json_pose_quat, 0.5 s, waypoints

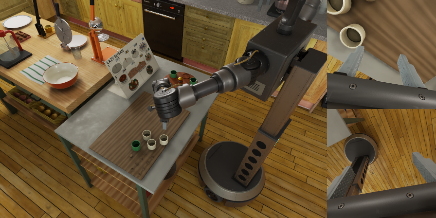R 323 -417 500, 0 0 -100, 0 -100 0, 110. L 349 465 106, 0 0 -100, 59 -81 0, 64. Base. Camera -201 1068 1138, 46 -49 -75, -73 -68 0
{"right": {"position": [0.323, -0.417, 0.500], "rotation": [0.001, -1.000, 0.000, 0.000], "gripper": 0.110}, "left": {"position": [0.349, 0.465, 0.106], "rotation": [0.001, 0.951, 0.310, 0.001], "gripper": 0.064}, "base": [0.000, 0.000, 0.000]}

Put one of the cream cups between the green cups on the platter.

{"left": {"position": [0.309, 0.520, 0.075], "rotation": [-0.002, 0.944, 0.330, 0.000]}}
